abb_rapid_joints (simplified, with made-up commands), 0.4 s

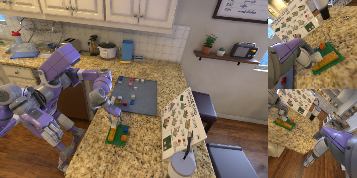R joints 139 80 -50 119 -84 108 -142, 382 -335 245, 0 0 -100, 100 0 0, 96, tips 15 -12 123, 21 106 124, 4 106 125, -13 107 122. L joints 132 9 -85 87 61 -93 83, 580 -64 85, 1 0 -100, -99 -12 -1, 25, tips 15 -27 124, 23 -67 125, 6 -67 125, -11 -43 56. Torso joints 338. Base. Camera 811 -610 782, -18 79 -58, 96 27 8
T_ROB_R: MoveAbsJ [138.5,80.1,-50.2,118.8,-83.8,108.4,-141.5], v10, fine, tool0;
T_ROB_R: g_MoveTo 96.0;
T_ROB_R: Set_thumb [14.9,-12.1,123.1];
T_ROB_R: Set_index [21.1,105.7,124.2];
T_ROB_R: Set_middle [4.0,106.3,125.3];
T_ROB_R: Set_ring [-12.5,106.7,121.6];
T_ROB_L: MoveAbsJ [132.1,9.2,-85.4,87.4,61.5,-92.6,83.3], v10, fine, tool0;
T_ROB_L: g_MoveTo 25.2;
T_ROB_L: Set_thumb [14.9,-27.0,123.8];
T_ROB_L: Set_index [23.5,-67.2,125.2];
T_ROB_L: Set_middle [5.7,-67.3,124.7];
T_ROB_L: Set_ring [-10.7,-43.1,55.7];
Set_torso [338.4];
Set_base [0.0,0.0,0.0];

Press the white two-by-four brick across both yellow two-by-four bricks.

T_ROB_R: MoveAbsJ [138.5,80.1,-50.2,118.9,-83.8,108.4,-141.5], v10, fine, tool0;
T_ROB_L: MoveAbsJ [131.2,4.5,-85.6,83.4,60.1,-92.3,84.0], v80, fine, tool0;
T_ROB_L: g_MoveTo 10.4;
T_ROB_L: Set_thumb [18.4,-62.8,107.9];
T_ROB_L: Set_index [21.0,-47.2,118.1];
T_ROB_L: Set_middle [5.2,-49.3,116.7];
T_ROB_L: Set_ring [-10.8,-43.1,55.7];
Set_base [0.1,-0.1,0.0];
